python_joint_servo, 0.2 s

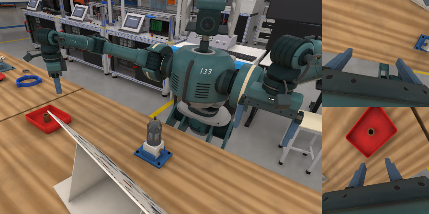R joints 112 71 -93 88 -84 107 -133, 440 -449 157, 1 0 -100, -49 -87 -1, 48. L joints -7 126 30 110 131 -94 34, 347 318 244, 0 0 -100, 0 -100 0, 110. Torso joints 253. Base. Camera 852 328 560, -72 -46 -52, -56 82 6
right.servo_j([1.951, 1.247, -1.624, 1.537, -1.458, 1.869, -2.322])
right.gripper.move(0.048)
left.servo_j([-0.125, 2.205, 0.531, 1.921, 2.286, -1.648, 0.595])
left.gripper.move(0.110)
torso.move(0.253)
base.move(0.000, 0.000, 0.000)

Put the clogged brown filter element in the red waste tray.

finish()
